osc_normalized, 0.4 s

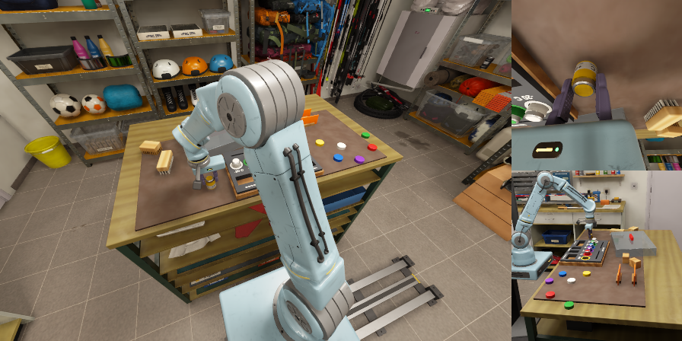R 495 172 45, 1 0 -100, 0 100 0, 33. Base. Camera 16 157 544, 66 -24 -71, -35 -94 0

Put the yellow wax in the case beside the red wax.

[0.009, -0.070, 0.162, 0.013, -0.003, 0.000, 0.17, 0.000, 0.000, 0.000]
